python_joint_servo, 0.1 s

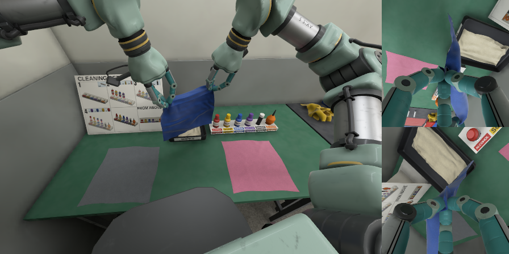R joints 112 50 -78 103 -117 115 22, 510 -234 294, 33 20 -92, -94 9 -32, 2, tips 0 -9 147, 8 6 146, -7 5 147. L joints 120 14 -90 91 -91 97 86, 457 -53 295, 8 -27 -96, 81 58 -10, 2, tips 0 8 146, 9 -5 147, -7 -6 146. Torso joints 267. Base. Head -17 43. Camera 105 -26 507, 70 -22 -68, -30 -96 0
right.servo_j([1.948, 0.880, -1.356, 1.806, -2.041, 2.004, 0.387])
right.gripper.move(0.002)
right.move_thumb(0.000, -0.009, 0.147)
right.move_index(0.008, 0.006, 0.146)
right.move_middle(-0.007, 0.005, 0.147)
left.servo_j([2.100, 0.247, -1.562, 1.583, -1.597, 1.685, 1.501])
left.gripper.move(0.002)
left.move_thumb(0.000, 0.008, 0.146)
left.move_index(0.009, -0.005, 0.147)
left.move_middle(-0.007, -0.006, 0.146)
torso.move(0.267)
base.move(0.000, 0.000, 0.000)
head.move(-0.300, 0.750)

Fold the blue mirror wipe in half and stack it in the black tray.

right.servo_j([1.950, 0.868, -1.368, 1.771, -2.047, 1.989, 0.328])
right.gripper.move(0.000)
right.move_thumb(0.000, -0.004, 0.145)
right.move_index(0.004, 0.002, 0.144)
right.move_middle(-0.004, 0.002, 0.145)
left.servo_j([2.098, 0.240, -1.558, 1.574, -1.598, 1.679, 1.540])
left.gripper.move(0.000)
left.move_thumb(0.000, 0.004, 0.144)
left.move_index(0.003, -0.003, 0.144)
left.move_middle(-0.003, -0.002, 0.144)
head.move(-0.302, 0.750)
